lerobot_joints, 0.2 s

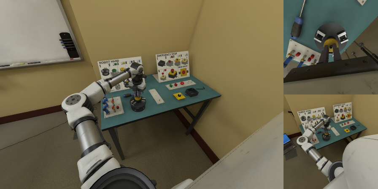R joints -18 94 86 88 -94 -95 161, 746 -244 969, 0 1 -100, -78 -63 -1, 15. Torso joints 649. Base. Head -26 41. Camera 246 -37 1450, 68 -33 -65, -44 -90 0
{"j1.pos": -18.4, "j2.pos": 94.5, "j3.pos": 85.5, "j4.pos": 88.2, "j5.pos": -94.1, "j6.pos": -95.1, "j7.pos": 161.0, "grip.pos": 13, "t1.pos": 649.5, "forward.pos": 0.0, "left.pos": 0.0, "turn_left.pos": 0.0, "pan.pos": -25.8, "tilt.pos": 40.8}

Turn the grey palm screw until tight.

{"j1.pos": -18.5, "j2.pos": 94.6, "j3.pos": 86.0, "j4.pos": 88.5, "j5.pos": -94.2, "j6.pos": -94.4, "j7.pos": 142.9, "grip.pos": 13, "t1.pos": 652.6, "forward.pos": 0.0, "left.pos": -0.1, "turn_left.pos": 0.0, "pan.pos": -25.7, "tilt.pos": 40.8}
